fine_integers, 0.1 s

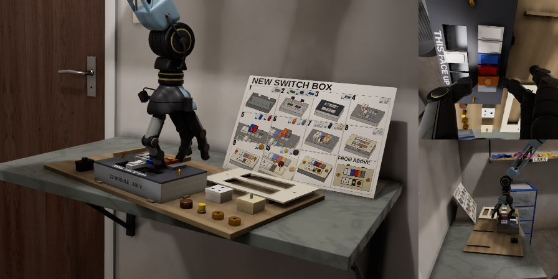R 638 -332 85, 3 0 -100, 98 -21 3, 42, tips 0 -34 175, 30 95 176, 0 32 178, -30 94 177. Camera -355 -970 374, 86 46 -20, 48 -88 4
63817,-33206,8468,24325,19591,363,4246,0,-3355,17495,3034,9476,17601,0,3221,17784,-3035,9448,17661

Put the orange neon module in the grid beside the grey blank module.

63826,-33218,8499,24394,19490,377,4496,0,-3697,17504,3034,9483,17594,0,3297,17687,-3034,9438,17669
